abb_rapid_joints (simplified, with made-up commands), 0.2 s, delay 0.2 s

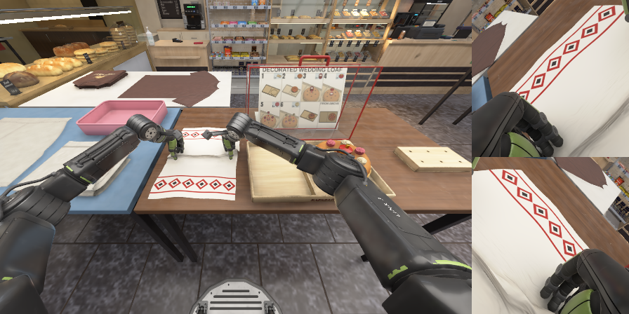R joints 74 8 -74 69 45 -68 44, 618 34 15, 2 0 -100, 96 29 1, 32, tips 14 8 124, 21 60 125, 4 51 125, -12 49 122, -28 91 109. L joints 63 44 -58 85 56 -64 22, 614 248 15, 2 -1 -100, -97 22 -2, 26, tips 14 -10 124, 22 -52 125, 4 -48 125, -12 -47 122, -28 -50 109. Torso joints 348. Base. Camera 103 1 480, 71 0 -70, 0 -100 0
T_ROB_R: MoveAbsJ [73.9,8.5,-74.3,69.3,44.6,-68.1,44.2], v10, fine, tool0;
T_ROB_R: g_MoveTo 32.3;
T_ROB_R: Set_thumb [14.4,7.9,124.1];
T_ROB_R: Set_index [21.0,59.6,125.0];
T_ROB_R: Set_middle [4.3,50.8,125.4];
T_ROB_R: Set_ring [-12.3,48.5,121.9];
T_ROB_R: Set_little [-27.8,90.5,108.8];
T_ROB_L: MoveAbsJ [62.6,44.4,-57.9,84.7,55.7,-63.6,22.3], v10, fine, tool0;
T_ROB_L: g_MoveTo 25.6;
T_ROB_L: Set_thumb [13.6,-9.5,124.2];
T_ROB_L: Set_index [21.6,-51.9,125.4];
T_ROB_L: Set_middle [4.2,-48.4,125.2];
T_ROB_L: Set_ring [-12.3,-47.2,121.5];
T_ROB_L: Set_little [-28.0,-49.5,109.2];
Set_torso [348.3];
Set_base [0.0,0.0,0.0];

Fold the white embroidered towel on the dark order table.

T_ROB_R: MoveAbsJ [73.5,8.5,-74.6,69.1,44.3,-67.8,44.4], v30, fine, tool0;
T_ROB_R: g_MoveTo 0.0;
T_ROB_R: Set_thumb [17.3,46.6,116.6];
T_ROB_R: Set_index [20.0,43.6,119.4];
T_ROB_R: Set_middle [4.8,41.7,121.3];
T_ROB_R: Set_ring [-12.3,50.0,121.9];
T_ROB_R: Set_little [-27.8,89.0,109.3];
T_ROB_L: MoveAbsJ [62.2,44.4,-58.1,84.3,55.6,-63.3,22.2], v30, fine, tool0;
T_ROB_L: g_MoveTo 2.2;
T_ROB_L: Set_thumb [16.1,-35.0,121.2];
T_ROB_L: Set_index [20.2,-43.6,122.8];
T_ROB_L: Set_middle [4.2,-43.8,123.0];
T_ROB_L: Set_ring [-12.3,-47.0,121.5];
T_ROB_L: Set_little [-27.8,-50.2,109.2];
Set_base [0.0,-0.3,0.0];
